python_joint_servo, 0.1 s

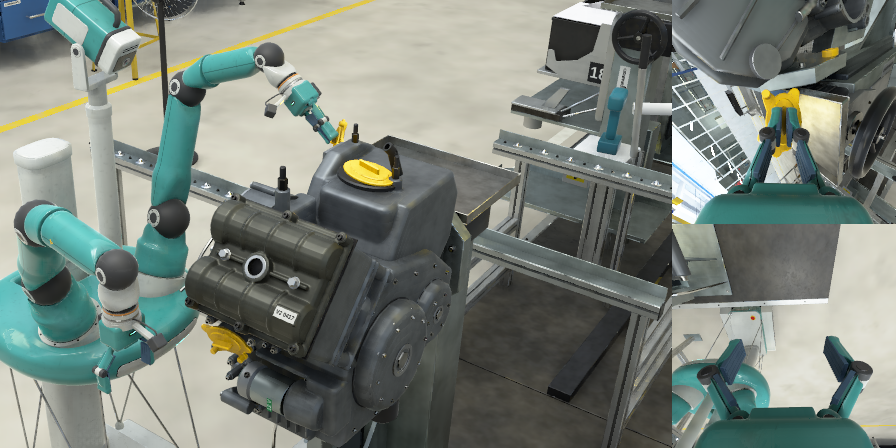R joints 9 25 63 -20 89 -9, 514 -378 1068, 0 0 -100, 0 -100 0, 96. L joints -7 -11 81 -21 60 75, 468 329 1313, 78 0 -63, -61 26 -75, 5. Torso joints 494. Camera 1576 -1288 2133, -49 73 -47, 82 57 4
right.servo_j([0.155, 0.442, 1.095, -0.345, 1.550, -0.157])
right.gripper.move(0.096)
left.servo_j([-0.130, -0.186, 1.414, -0.372, 1.049, 1.307])
left.gripper.move(0.005)
torso.move(0.494)

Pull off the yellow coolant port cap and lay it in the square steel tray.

left.servo_j([-0.078, -0.165, 1.362, -0.340, 1.079, 1.547])
left.gripper.move(0.000)
